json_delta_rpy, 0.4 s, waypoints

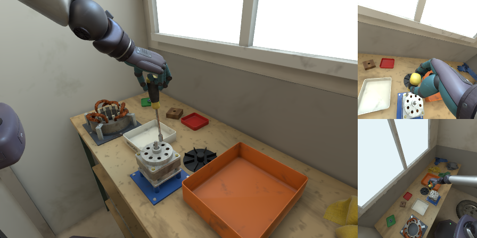R 504 -162 1146, 18 27 -95, 90 -44 4, 26, tips 15 23 126, 23 64 124, 4 64 125, -10 40 66, -22 39 59. Base. Camera 221 -652 1360, 51 69 -51, 78 -62 -5

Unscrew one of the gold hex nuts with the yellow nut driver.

{"arm": {"position": {"x": -1.0, "y": 0.6, "z": -7.6}, "rotation": {"roll": 0.3, "pitch": 0.0, "yaw": 0.0}, "grip": 0.12, "thumb": {"thumb_x": 0.7, "thumb_y": 14.1, "thumb_z": -2.5}, "index": {"index_x": -1.4, "index_y": -11.3, "index_z": -3.4}, "middle": {"middle_x": -0.1, "middle_y": -0.4, "middle_z": 0.2}, "ring": {"ring_x": -0.1, "ring_y": 0.0, "ring_z": 0.0}, "little": {"little_x": 0.4, "little_y": 0.3, "little_z": -0.7}}, "base": {"forward": 0.1, "left": -0.8, "turn_left": 0.0}}
